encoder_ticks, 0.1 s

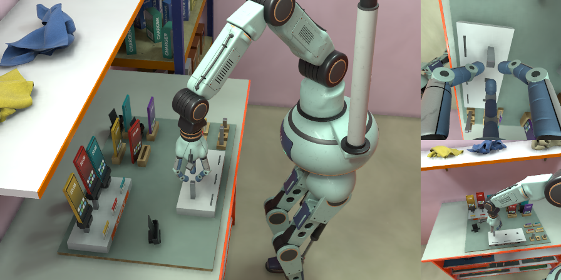R joints -34 31 95 -5 50 75, 434 290 128, 0 -1 -100, 79 -61 1, 24, tips 0 -20 146, 18 10 146, -17 10 147. Torso joints 306. Base. Camera 514 1472 1231, -9 -77 -63, -99 11 0
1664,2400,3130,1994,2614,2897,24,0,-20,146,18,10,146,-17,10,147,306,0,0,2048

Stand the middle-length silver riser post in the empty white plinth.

1664,2401,3131,1998,2609,2895,17,0,-16,146,14,8,146,-13,8,147,306,0,0,2048
